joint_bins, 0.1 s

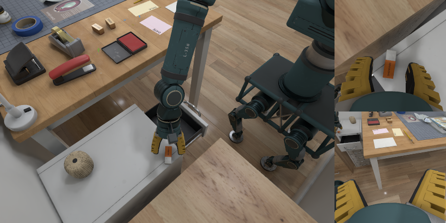R joints 15 42 -1 113 71 48 15, 536 -112 932, 24 85 -46, 97 -18 18, 87. L joints 47 72 -47 77 21 15 -115, 163 745 659, -34 32 -88, 69 72 0, 56. Torso joints 110. Camera -29 908 1260, 42 -36 -83, -66 -75 -1

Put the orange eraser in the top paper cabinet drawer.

128 128 128 128 128 128 128 254 130 131 129 124 128 128 129 161 128
